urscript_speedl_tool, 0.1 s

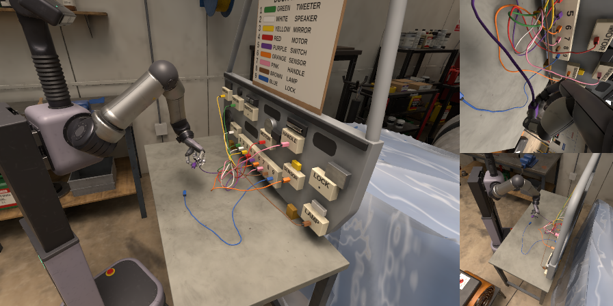R -132 517 826, -11 72 -68, 99 14 -1, 4, tips 16 26 91, 16 48 93, 5 37 53, -8 36 47. Base. Camera 673, 1 48 88, 100 -3 0

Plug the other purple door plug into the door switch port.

speedl(in_tool([0.013, 0.048, -0.084, -0.35, -0.07, -0.53]), a=5)
rq_move(255)
set_thumb([0.000, 0.000, 0.000])
set_index([0.000, 0.000, 0.000])
set_middle([0.000, 0.000, 0.000])
set_ring([0.000, 0.000, 0.000])
set_base([0.000, 0.000, 0.00])
